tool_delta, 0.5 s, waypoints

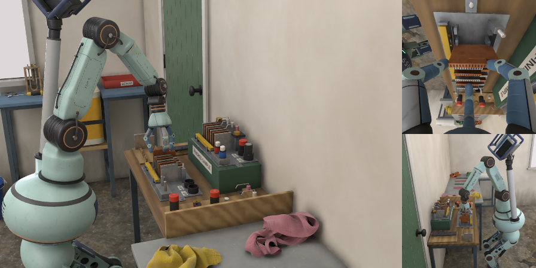R -167 679 1785, 10 96 -27, 98 -14 -15, 67, tips 0 -49 146, 38 22 147, -27 16 145. Base. Camera 782, 0 33 94, 100 1 0

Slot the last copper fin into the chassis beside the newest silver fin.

R503499512500500500485t500508499i493490498m500500500
